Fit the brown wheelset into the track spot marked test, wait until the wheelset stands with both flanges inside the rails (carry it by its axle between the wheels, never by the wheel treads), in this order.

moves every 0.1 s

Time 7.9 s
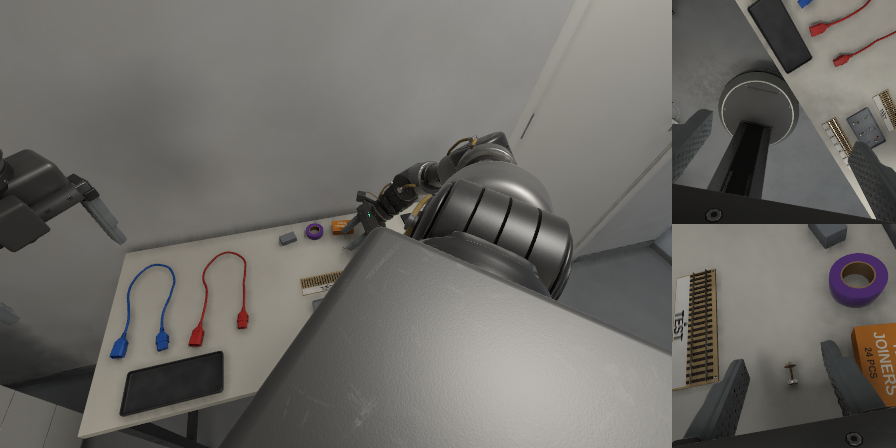C548 R506688400431570484477500597052e567589365 L423576297500600500552500585110e419488233

R496518499500500500464
R498516499
R498512500
R499509500
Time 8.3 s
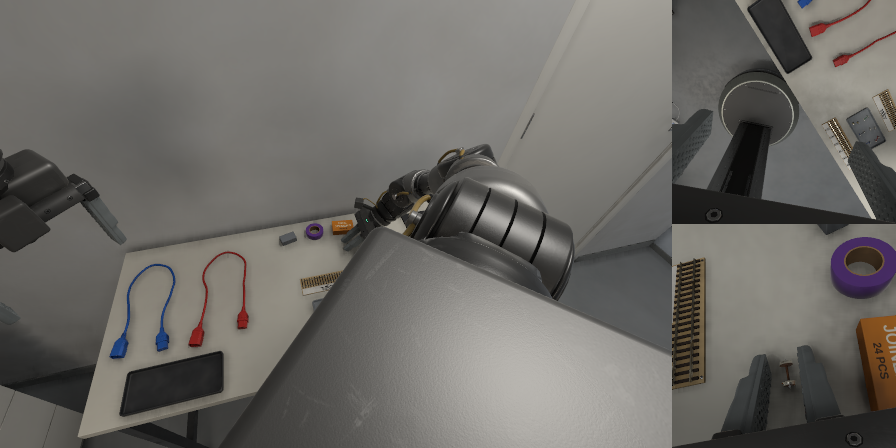C548 R505694399431570483477500597023e563595364 L423576297500600500552500585110e419488233

R500506499
R500503500
hold
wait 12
R500501500
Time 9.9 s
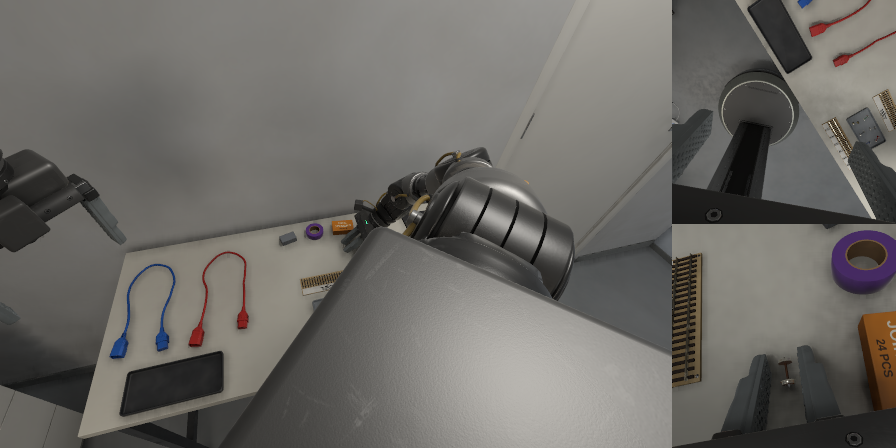C548 R505695399431571484477500597023e561597364 L423576297500600500552500585110e419488233

hold
hold
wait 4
R500499499
hold
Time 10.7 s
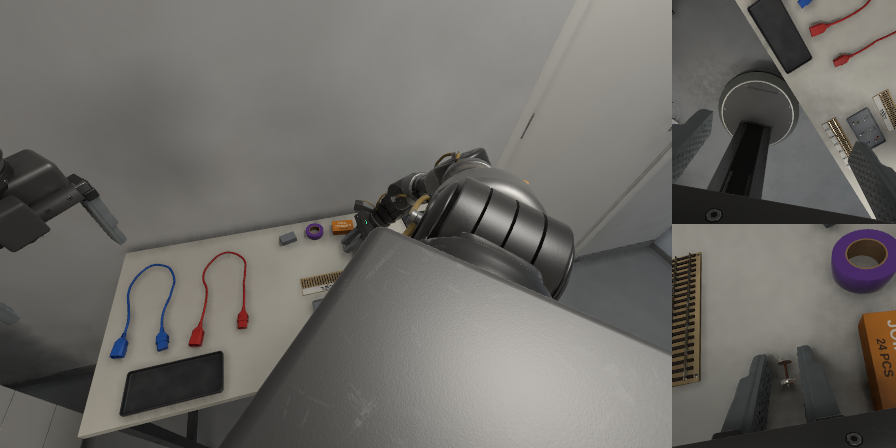C548 R505696399431571484477500597023e561597364 L423576297500600500552500585110e419488233

hold
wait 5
R500500500500500500497
R500500500500500500496
hold
